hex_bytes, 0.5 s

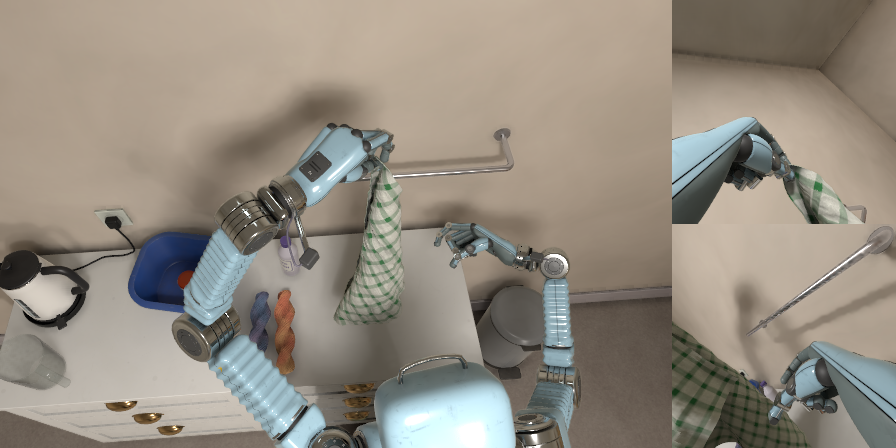R 253 1088 571, -84 28 -47, -49 1 87, 23, tips 16 56 128, 16 122 127, 6 69 82, -9 63 72, -20 60 63. L 57 630 501, 49 77 41, -59 64 -49, 0, tips 17 -79 126, 18 -94 128, 6 -71 80, -9 -65 57, -22 -62 51. Camera 2232, -2 86 52, 100 2 0

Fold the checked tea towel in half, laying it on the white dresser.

7D28FC7FD97A7EF788C978008008008008008008008008008008008008008008008908507C57FFA2AA89FFF800800800800800800800800800800800800800800800
